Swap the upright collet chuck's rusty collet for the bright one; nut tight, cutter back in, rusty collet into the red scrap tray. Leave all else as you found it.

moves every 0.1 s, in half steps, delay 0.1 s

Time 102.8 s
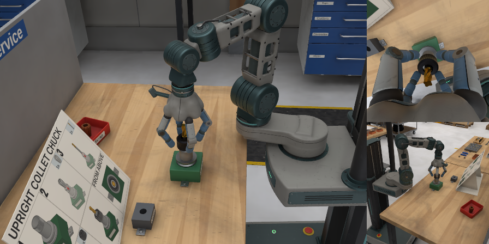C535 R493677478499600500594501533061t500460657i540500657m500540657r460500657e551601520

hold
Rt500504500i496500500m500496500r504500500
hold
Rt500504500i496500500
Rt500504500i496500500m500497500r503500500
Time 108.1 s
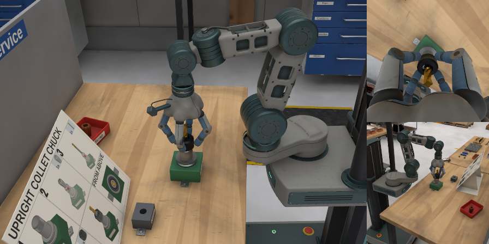C535 R493678478499600500517501599054t500464657i537500658m500537657r464500657e564602488

R500500500500402500500t500498500
R500500500500396500500
R500500500500394500500
R500500500500394500500
R500500500500396500500
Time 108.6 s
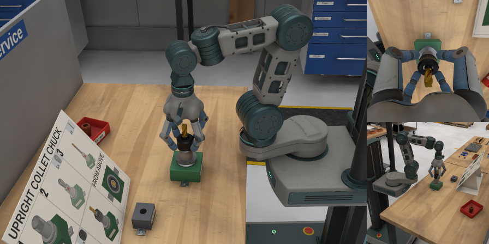C535 R493678478500600499432501573060t500460657i540500657m500540657r460500657e563603495

R498500501501396502500
R498500501501396502500
R500500500502394499500
R500498500502394499500
R500500500500396500500
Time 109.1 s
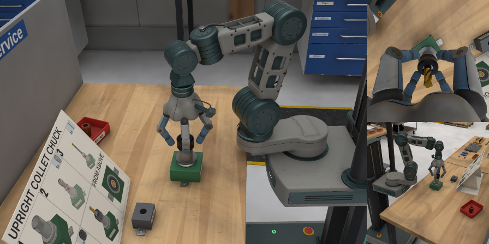C535 R493678478500600500401500484060t500460657i540500657m500540657r460500657e560603502

R501500502500396500500
R500500500500394500500
R500500500500394500500
R500500500500396500500
R500500500502396499500
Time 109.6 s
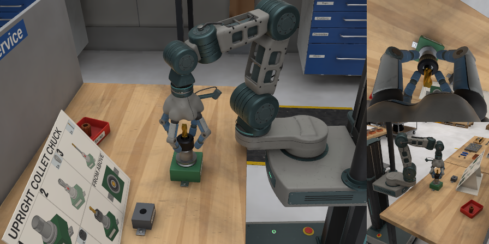C535 R493678478500600500459500409060t500460657i540500657m500540657r460500657e557602509

R500500500502394499500
R500500500500394500500
R500500500500396500500
R500500500501396502500
R500498500501394502500
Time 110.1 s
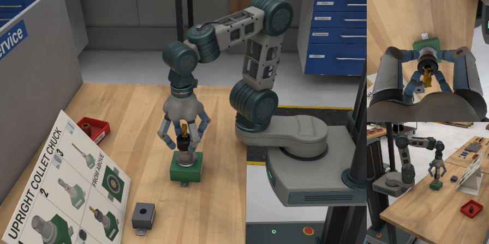C535 R493678478501600501553500415060t500460657i540500657m500540657r460500657e554601514

R500498500500394500500
R500500500500396500500
R500500500500396500500
R501500502500394500500
R501500502500402500500
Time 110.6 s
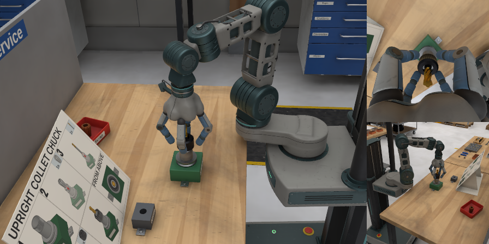C535 R493678478500600501600500497060t500460657i540500657m500540657r460500657e552601518

R500500500500438500500
hold
hold
hold
Rt500504500i496500500m500495500r504500500
hold
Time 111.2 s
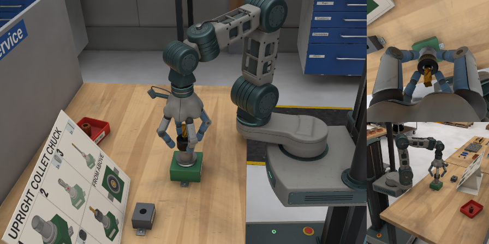C535 R493678478500600500594500534060t500460657i540500657m500540657r460500657e551601519

Rr504500500
Rt500504500i497500500m500495500r504500500
Rt500504500i497500500m500496500r504500500
Ri497500500m500496500r504500500
Rt500504500i497500500m500501500r504500500
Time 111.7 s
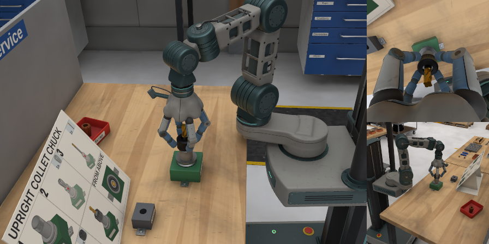C535 R493678478500600500594500534048t500466657i536500657m500534657r465500657e551601519

Rt500499500i497500501m500501500r499500500
Ri497500501r499500500
Rt500504499i495500499m500493498r507500498
Rt500515494i480500491m500477491r523500491
Rt500524489i467500482m500464482r536500482
R500500500500506500500t500526487i463500478m500461478r539500478
R500498500500542500500t500525488
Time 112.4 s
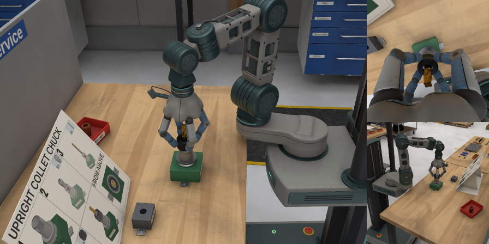C535 R493678478500600500594500534043t500469656i531500657m500531657r469500657e551601519

R500498500500582500500i464500479
R500498500501600502500
R500498500501604502500
R500498500500604500500
R500498500500604500500
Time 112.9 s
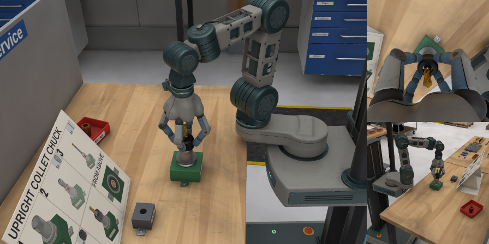C535 R493678478500600501594500466042t500469656i531500657m500531657r469500657e552601518

R500498500500604500500
R500500500500606500500
R500500500500604500500
R500498500500604500500
R500498500500604500500
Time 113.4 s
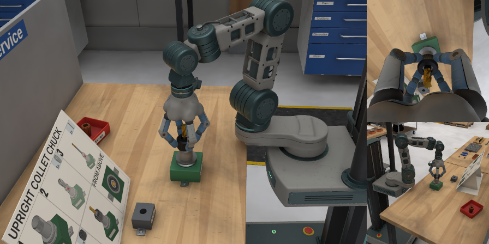C535 R493678478500600500525500403042t500469656i531500657m500531657r469500657e554601514

R500500500500604500500
R500500500500604500500
R500500500499604498500
R500500500499604498500
R500500500500604500500
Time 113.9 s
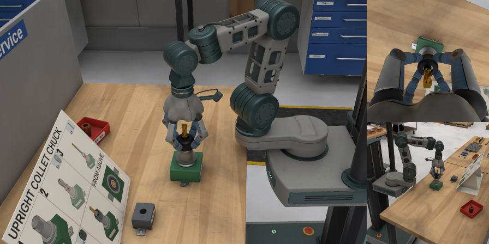C535 R493678478501600500434500425042t500469656i531500657m500531657r469500657e557602509

R501500502500604500500
R501500502498604501500
R500500500498604501500
R500500500500604500500
R500500500499604498500
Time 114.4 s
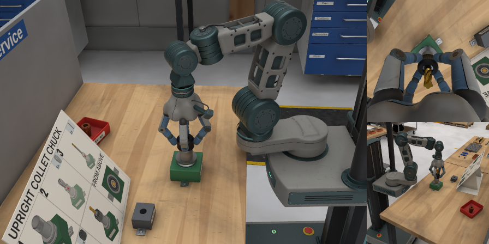C535 R493678478500600499401500512042t500469656i531500657m500531657r469500657e560603502

R500500500498604501500
R500500500498604501500
R500500500500604500500
R500500500500604500500
R500500500498604501500
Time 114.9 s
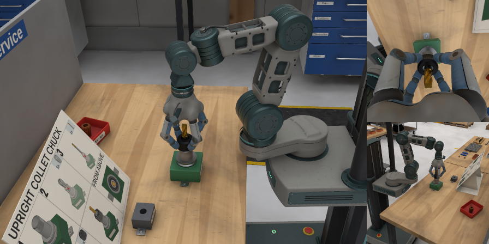C535 R493678478500600500454500589042t500469656i531500657m500531657r469500657e563603494

R501500502498604501500
R500500500501596502500
R500498500501560502500
R500498500500522500500
Ri465500480m501462478r538500478
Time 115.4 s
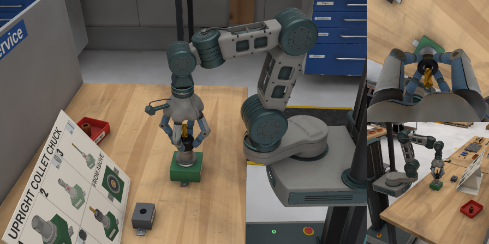C535 R493678478500600500536500593042t500469656i531500657m500531657r469500657e564602487

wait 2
Rm501462478
Rm501462477
Rm501462477
Rm501462477
Rm501462477
Rt500524489m501462478
Rm501462477
R500498500501498502500t500513495i481500492m501479491r521500491
R501498502501496502500t500500499i500500499m500500499r501500500
R501498502498492501500t500498500i502500500m500502500r498500500
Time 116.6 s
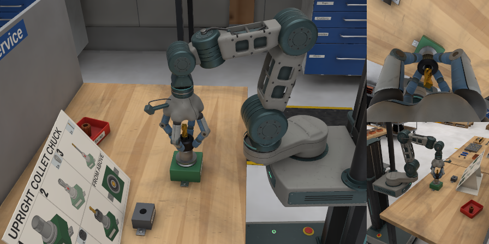C535 R493678478500600500537500593043t500469656i531500657m500531657r469500657e564602487

R500498500498490501500t500496500i504500500m500504500r496500500
R500498500500476500500t500494500i506500500m500506500r493500500
R502500499502454499500t500493501i507500500m500507500r493500500
R501500502500430500500t500496501i505500500m500505500r495500500
R501500502500410500500t500498501r498500500
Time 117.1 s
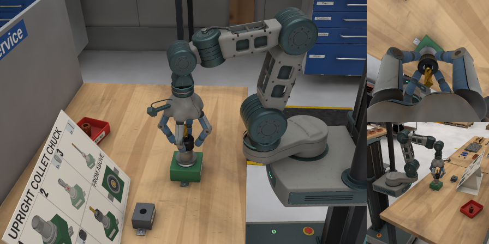C535 R493678477500600500517500599056t500462656i537500657m500538657r462500657e564602489

R500500500500398500500
R499500498500396500500
R500500500500396500500
R501500502500394500500
R500500500500394500500
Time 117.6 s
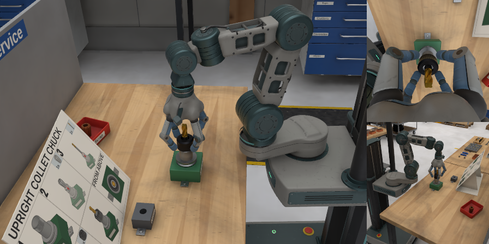C535 R493678478500600499432500574061t500460657i540500657m500540657r460500657e563603496

R498500501500394500500
R498498501500396500500
R500498500500396500500
R502500499500394500500
R500502500502394499500
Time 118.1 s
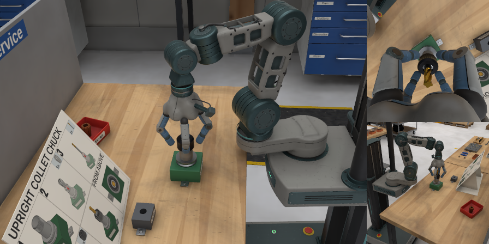C535 R493678478500600499401500484061t500460657i540500657m500540657r460500657e560602503

R500500500502396499500
R500500500500396500500
R500500500500396500500
R500500500500394500500
R500500500500394500500
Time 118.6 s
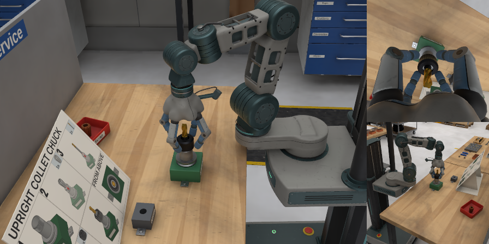C535 R493678478501600500459501409061t500460657i540500657m500540657r460500657e556602510

R500498500500396500500
R500498500501396502500
R500500500501394502500
R500500500500394500500
R500500500500396500500
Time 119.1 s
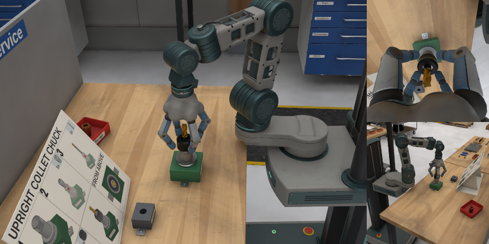C535 R493678478500600501553501415061t500460657i540500657m500540657r460500657e554601515

R500500500500396500500
R501500502500394500500
R501500502500394500500
R500500500501396502500
R500500500501418502500
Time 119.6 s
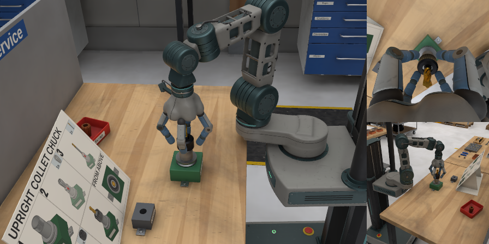C535 R493678478500600500600500498061t500460657i540500657m500540657r460500657e551601519

R500500500500460500500
hold
hold
hold
Rt500505500i496500500m500496500r505500500
R500500500500500500500
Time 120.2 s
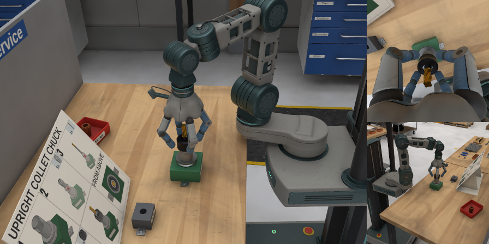C535 R493678478500600500594500534061t500460657i540500657m500540657r460500657e551601520

Rt500505500m500496500
Rt500505500i496500500m500496500r505500500
Rt500505500m500496500r505500500
Rt500505500i496500500m500496500
Rt500499500i496500500m500496500r501500500
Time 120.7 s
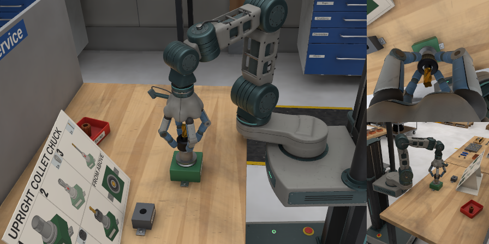C535 R493678478500600500594500534048t500467658i535500657m500535657r466500657e551601520

Rm500499501r499500500
Rt500506498i495500499m500494498r508500498
Rt500517493i480500491m500479491r523500490
Rt500526488i466500482m500465481r537500481
Rt500527486i462500478m500462478r539500477
R500498500500522500500i463500479
R500498500500564500500t500526487r538500478
R500498500500594500500i464500479
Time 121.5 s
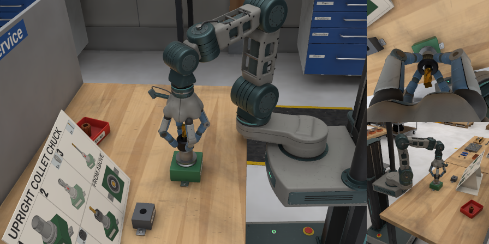C535 R493678478500600500596500528042t500470656i531500656m500531657r469500657e551601519

R500498500500604500500
R500498500500604500500
R502498499500604500500
R502498499500604500500
R500498500500604500500
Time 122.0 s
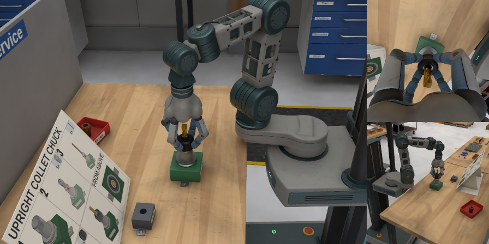C535 R493678478500600501580500440042t500470656i531500656m500531657r469500657e553601517

R500498500500604500500
R500498500500604500500
R500498500500604500500
R500498500500604500500
R500498500498604501500
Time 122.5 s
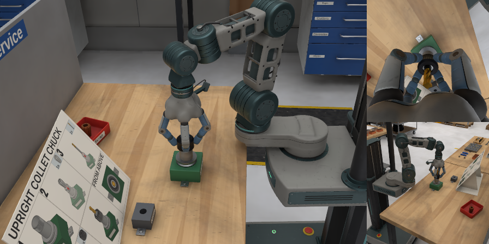C535 R493678478501600501496501400042t500470656i531500656m500531657r469500657e555602513

R500498500498604501500
R500498500500604500500
R500500500499604498500
R500498500498604501500
R500498500500604500500
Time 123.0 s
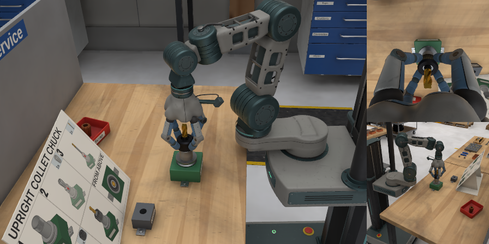C535 R493678478501600500415501447042t500470656i531500656m500531657r469500657e558602507

R500500500500604500500
R500500500498604501500
R500498500498604501500
R500498500500604500500t500526488i464501479m501463479r538501478
R500500500500604500500i464501479m501463479r538501478
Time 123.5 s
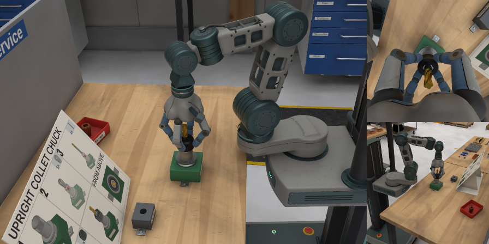C535 R493678478500600499408501540042t500470656i531500656m500531657r469500657e561603500

R500500500498604501500i464501479m501463479r538501478
R501498502498604501500i464501479m501463479r538501478
R501498502500604500500i464501479m501463479r538501478
R500500500500604500500i464502479m501463479r538502478
R501500502501604502500i464502479m501463479r538502478
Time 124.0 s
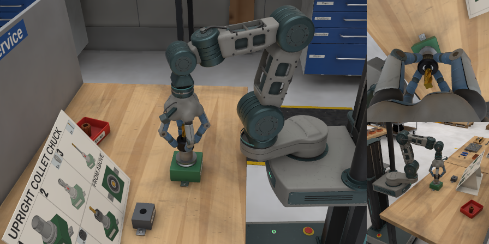C535 R493678478500600499482501598042t500470657i531500656m500531657r469500657e563603492

R501498502501582502500i464502479m501463479r538502478
R501498502500540500500i464502479m501463479r538502478
R501498502500510500500i464502479m501463479r538502478
Ri464502479m501463479r538502478
Ri464502479m501463479r538502478
